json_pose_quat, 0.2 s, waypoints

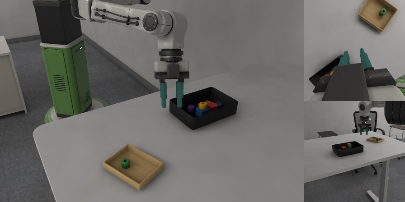R 589 -549 114, 10 -33 -94, -95 -32 1, 36. Camera 704 -1230 516, -22 84 -50, 97 25 0
{"arm": {"position": [0.589, -0.549, 0.114], "rotation": [0.105, 0.800, -0.575, 0.139], "gripper": 0.036}}

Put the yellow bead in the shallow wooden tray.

{"arm": {"position": [0.615, -0.500, 0.115], "rotation": [0.092, 0.835, -0.523, 0.145]}}
